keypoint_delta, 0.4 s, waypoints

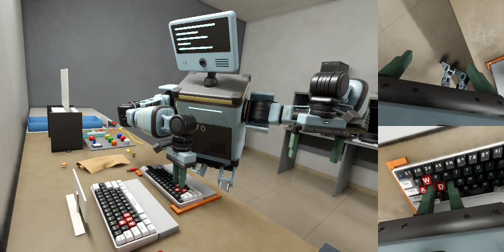R -7 329 625, 1 100 0, -61 1 79, 26. L 385 167 542, 0 100 -1, -100 0 8, 110. Base. Camera 375, 2 20 98, 100 -9 0

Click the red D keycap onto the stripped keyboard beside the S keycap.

R500496500498501504502501496 L500500500500499502500500499 B500500500
